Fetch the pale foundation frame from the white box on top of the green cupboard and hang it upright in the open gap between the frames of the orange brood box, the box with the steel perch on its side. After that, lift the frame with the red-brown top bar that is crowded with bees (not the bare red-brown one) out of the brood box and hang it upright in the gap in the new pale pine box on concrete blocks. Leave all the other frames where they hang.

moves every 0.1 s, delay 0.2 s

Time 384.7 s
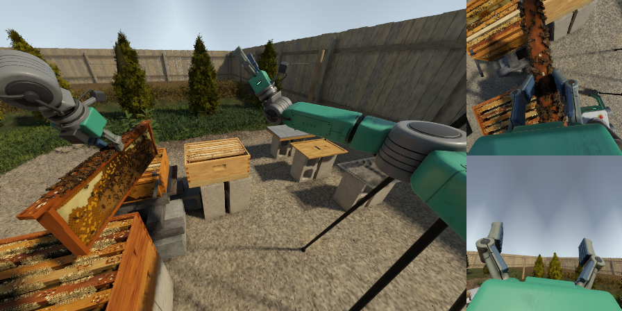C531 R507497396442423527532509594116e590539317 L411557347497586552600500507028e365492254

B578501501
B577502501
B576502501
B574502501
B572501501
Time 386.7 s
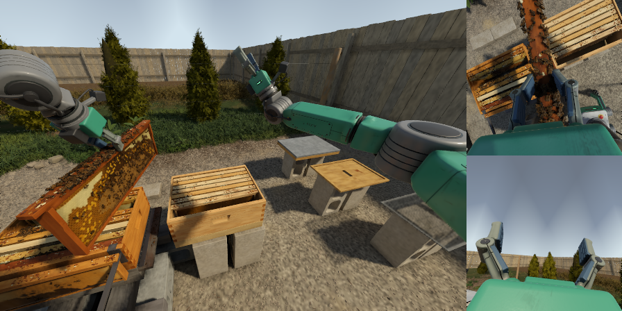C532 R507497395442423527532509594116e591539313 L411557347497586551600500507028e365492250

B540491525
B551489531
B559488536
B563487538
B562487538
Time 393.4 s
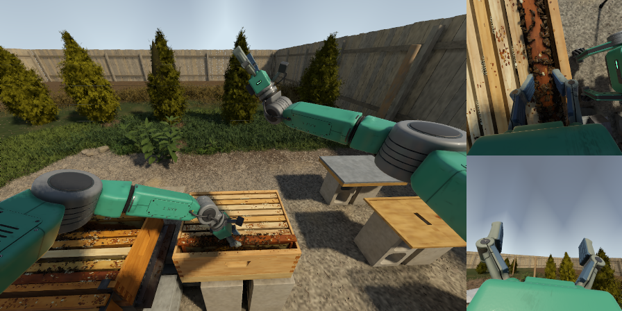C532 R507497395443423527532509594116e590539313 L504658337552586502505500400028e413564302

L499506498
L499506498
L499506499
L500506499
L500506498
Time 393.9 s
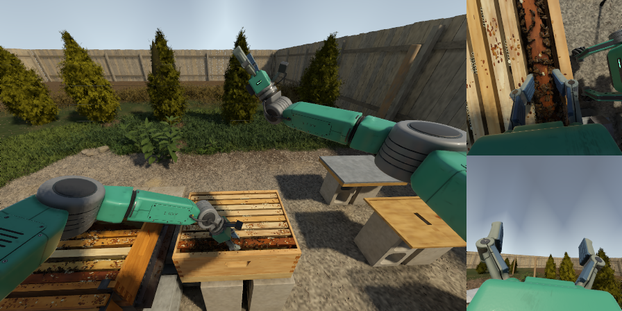C532 R507497395443423527532510594116e590539313 L503663337551586502505500400028e414569301

L499503498
hold
hold
L500502496500500500510
L500501496500500500505
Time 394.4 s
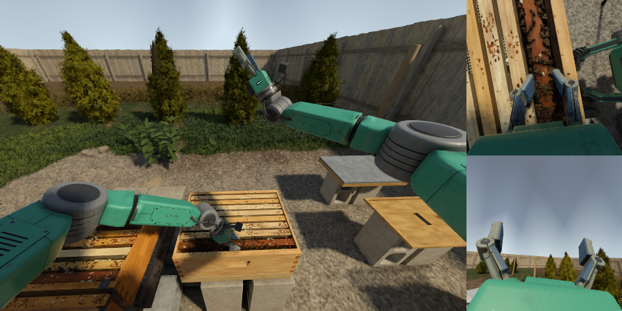C531 R507497395443423527532509594116e590539313 L504665337552585503505500400028e414571301

L500500496e502500500
L500499496
L500492496
L499483496
L498476496
L497472497
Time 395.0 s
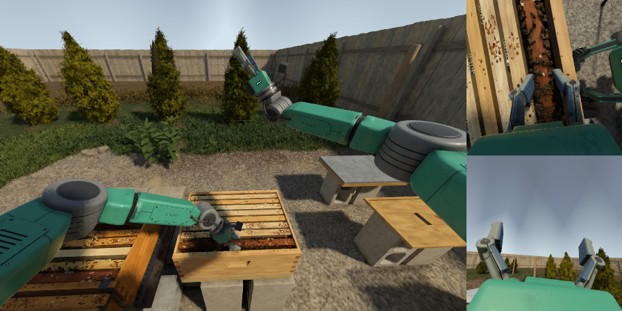C532 R507497396443423527532509594116e590539313 L504662337552585503505500400033e414567302

L493469496
L486466493
L478460490
L473455487
L471453486
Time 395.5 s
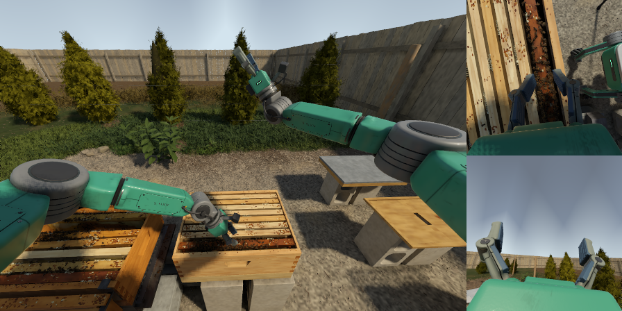C531 R507497396443423527532509594116e590539313 L498646334552585503505500400033e405554302

L470454485
L470454485e467468485
L471455486e468473483
L477463489
L483474491
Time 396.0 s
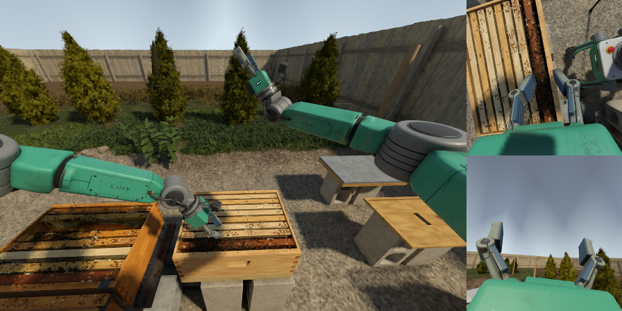C531 R507497396442423527532509594116e590539313 L484623328552585503505501400033e388535295

L491486495
hold
hold
hold
hold
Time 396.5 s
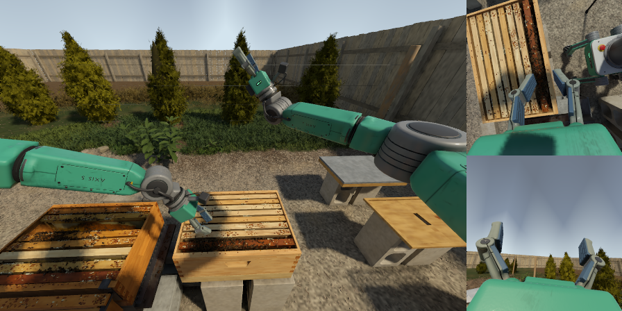C531 R507497396442423527532509594116e590539313 L479616326552585503505500400033e382532291

hold
L500499499
L499500499
hold
hold
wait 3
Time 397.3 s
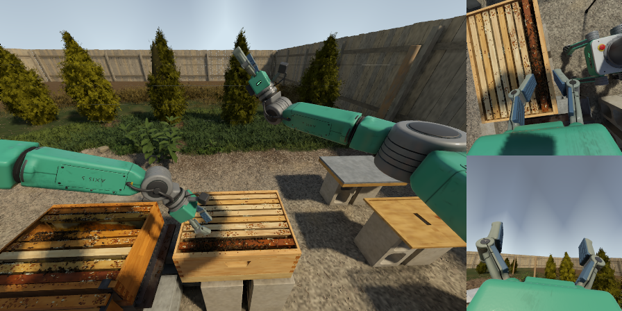C531 R507497396442423527532509594116e590539313 L479617326552585503505500400033e382532291

hold
hold
hold
hold
hold
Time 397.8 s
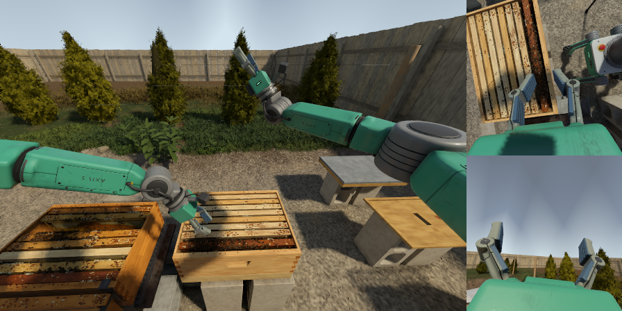C531 R507497396442423527532509594116e590539313 L479617326552585503505500400033e382532291

hold
hold
hold
hold
hold
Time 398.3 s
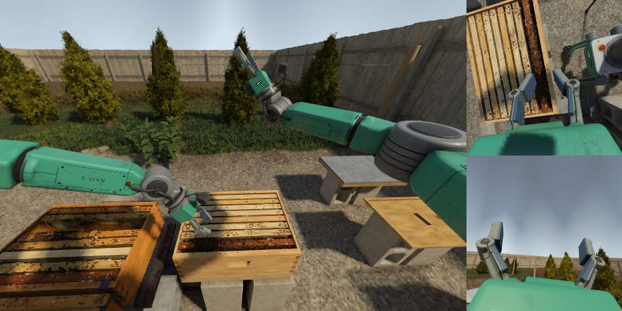C531 R507497396442423527532509594116e590539313 L479617326552585503505500400033e382532291

done
